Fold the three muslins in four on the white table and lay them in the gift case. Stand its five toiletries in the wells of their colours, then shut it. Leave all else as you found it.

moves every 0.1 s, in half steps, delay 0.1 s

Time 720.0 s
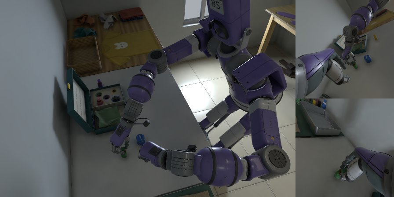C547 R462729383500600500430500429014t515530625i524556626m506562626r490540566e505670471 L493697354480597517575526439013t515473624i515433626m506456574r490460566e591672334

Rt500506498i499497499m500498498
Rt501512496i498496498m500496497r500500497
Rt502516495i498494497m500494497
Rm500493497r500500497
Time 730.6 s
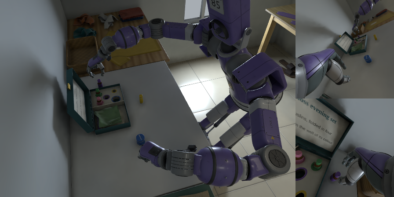C547 R414717507500600500400500494042t515518624i524575625m506575626r490540566e507663539 L493697354480597517575526439013t515473624i515433626m506456574r490460566e591671334

R500514504
R500530507e498504499
R500536504
R499534502
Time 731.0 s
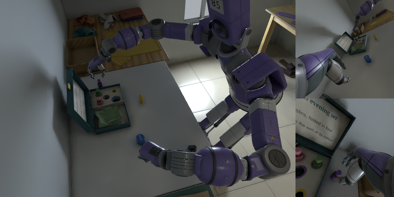C547 R414721508500600500400500494042t515518624i524575625m506575626r490540566e507664539 L493697354480597517575526439013t515473624i515433626m506456574r490460566e591671334

R500536500
R500532500
R500520500
hold
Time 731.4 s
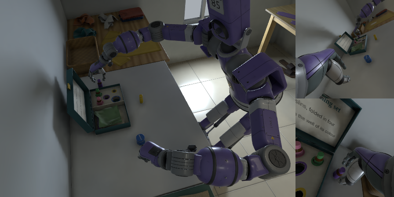C547 R414728508500600500400500494042t515518624i524575625m506575626r490540566e507667538 L493697354480597517575526439013t515473624i515433626m506456574r490460566e591671334

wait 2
Rt500505500i499495500m500494500
hold
Rt500505500i500495500m500494500
Rt500504500i500495500m500494500
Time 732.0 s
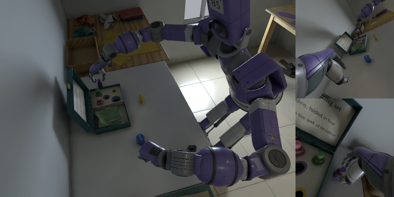C547 R414729508500600500400500494034t515522624i524571625m506570626r490540566e507667538 L493697354480597517575526439013t515473624i515433626m506456574r490460566e591671334

Rt500504500i500495500m500494500
Rt500504500i500495500m500494500
Rt500504500i500495500m500494500
Rt500504500i500495500m500494500
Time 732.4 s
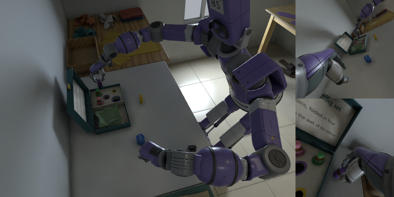C547 R414729508500600500400500494023t515526624i524565625m506563626r490540566e507667538 L493697354480597517575526439013t515473624i515433626m506456574r490460566e591671334

Rt500504500i500495500m500494500
Rt500504500i500494500m500494500
Rt499500500i500499500m500494500
Rt500504499i499497499m500498499
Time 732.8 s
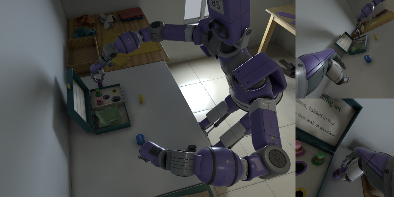C547 R414729508500600500400500494013t515530625i524560626m506555626r490540566e507667538 L493697354480597517575526439013t515473624i515433626m506456574r490460566e591671334

Rt501510497i499495498m500498497r500500498
Rt501512497m500498497r500500497
Ri499494498r500500497
Ri499493498m500497499r500500497
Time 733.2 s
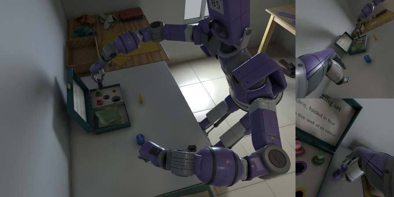C547 R414729508500600500400500494011t515531624i524560626m506554624r490540564e507667538 L493697354480597517575526439013t515473624i515433626m506456574r490460566e591671334

Rr500500497
Rr500500497
hold
R500488500r500501497
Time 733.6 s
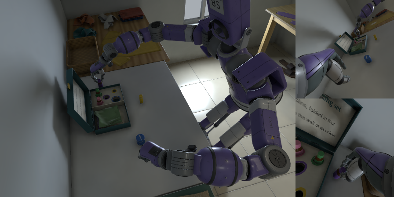C547 R414729508500600500400500494010t515531624i525560626m507554625r490540560e507667538 L493697354480597517575526439013t515473624i515433626m506456574r490460566e591671334

R502464501
R503446499
R505440496500496500500t502510497i498492497r500501499
R509450489501492498500
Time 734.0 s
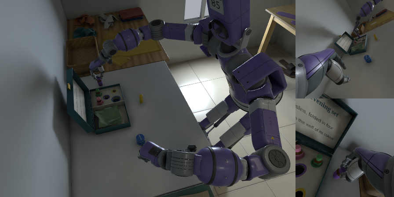C547 R414722508499600500400499494010t515531624i525560626m507554625r490541557e507665540 L493697354480597517575526439013t515473624i515433626m506456574r490460566e591671334

R516464482500490500500
R526482471500486500500r500501499
R533488460500482500500
R534494451498482499500e505492510
